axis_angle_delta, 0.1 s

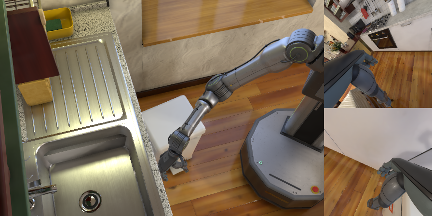R 566 -522 504, -13 44 -89, 62 -66 -42, 91, tips 18 2 148, 25 110 150, 5 110 149, -15 110 145, -33 112 128. L 444 406 1194, 0 0 -100, -100 0 0, 114, tips 18 13 147, 25 -124 148, 5 -124 149, -15 -125 145, -33 -123 122. Camera 1197 -323 2241, -46 -22 -86, -48 88 4

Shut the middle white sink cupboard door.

done
